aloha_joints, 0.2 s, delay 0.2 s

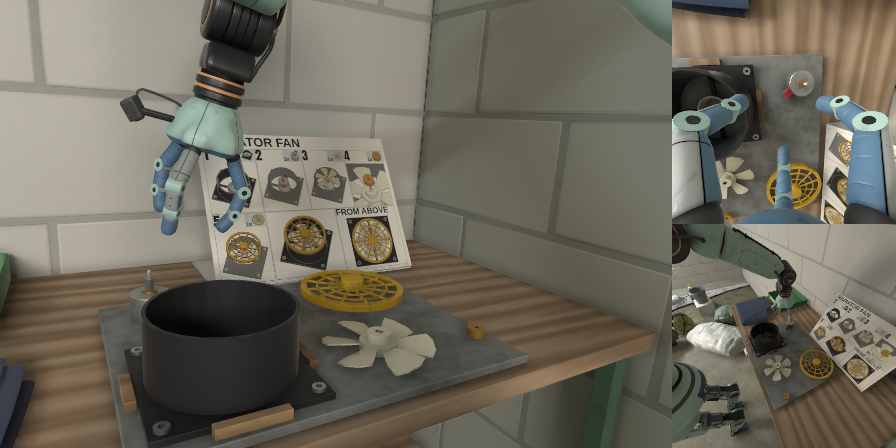R joints -7 28 84 15 51 28, 565 125 170, 12 23 -96, 87 -50 -1, 84, tips 0 -52 147, 42 25 147, -42 25 147. Torso joints 243. Camera -58 233 299, 86 -46 -21, -46 -89 5
[-0.121, 0.489, 1.473, 0.262, 0.882, 0.488, 0.59, 0.000, -0.052, 0.147, 0.042, 0.025, 0.147, -0.042, 0.025, 0.147, 0.243]

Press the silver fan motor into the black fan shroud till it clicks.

[-0.233, 0.789, 1.034, 0.007, 1.135, 0.661, 0.40, 0.000, -0.044, 0.146, 0.034, 0.020, 0.146, -0.034, 0.020, 0.146, 0.243]
